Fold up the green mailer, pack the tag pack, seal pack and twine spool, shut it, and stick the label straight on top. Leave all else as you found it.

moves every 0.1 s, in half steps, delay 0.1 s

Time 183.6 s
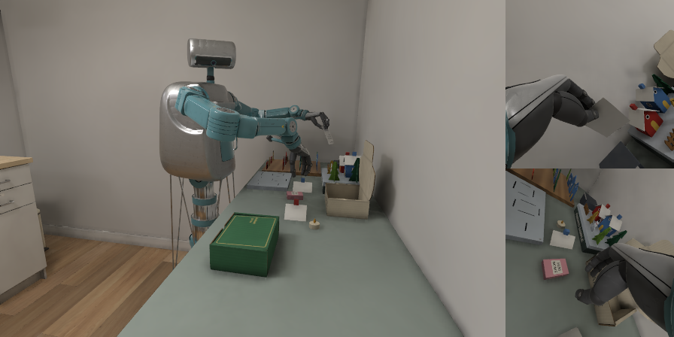C514 R547572530499600500579501562041t515519624i521575625m504575625e476517466 L600534652548576456439565545000t515459624i521449625m504448625e497522710

L448502427491536495500
L448510427493536495500
L446516428493536495500
L446520429491536495500
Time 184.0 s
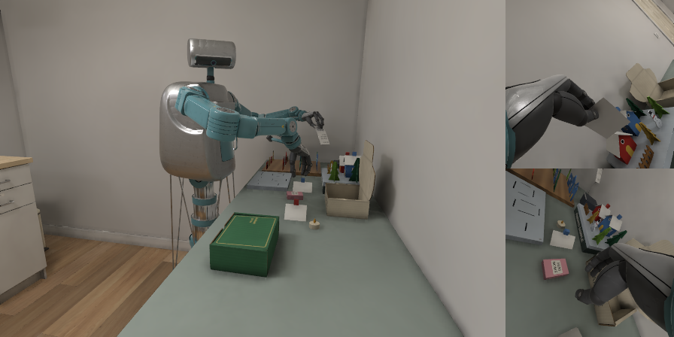C514 R547572530499600500579501562041t515519624i521575625m504575625e476517466 L588534636537571440455570556000t515459624i521448625m504448625e498530706

L448524429491536497500e511540468
L450526429493536497500e515536465
L450528429493536495500e516538461
L448530429491536495500e516540457
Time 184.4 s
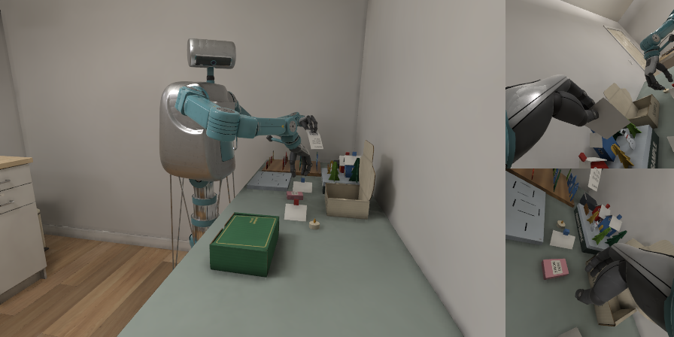C514 R547571530499600500579501562041t515519624i521575625m504575625e476517466 L577538621522567429473574561000t515459624i521448625m504448625e500539700

L450532429491536497500e517538455
L451534431493536497500e521534450
L451534431493536495500e520532446
L455532434493536495500e522526444
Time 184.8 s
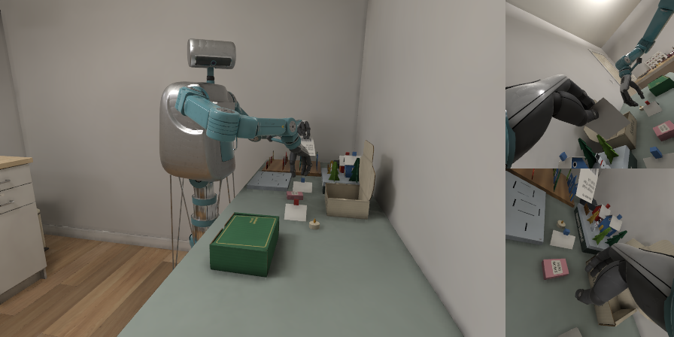C514 R547572530499600500579501562041t515519624i521575625m504575625e476518466 L565545605503562422492578562000t515459624i521448625m504448625e503547690

L465528447493536495500e528518445
L478520463493532497500e529508453
L489510483496518499500
hold
